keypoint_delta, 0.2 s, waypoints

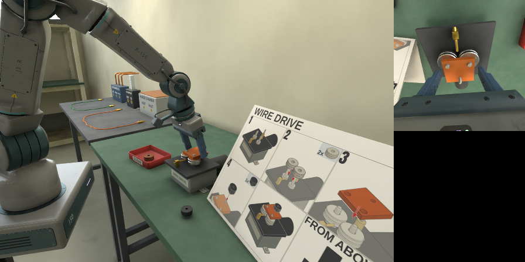R -11 296 697, 23 96 17, -58 0 81, 76. Camera 1256, -1 32 95, 100 2 0

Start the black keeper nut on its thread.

R500481499
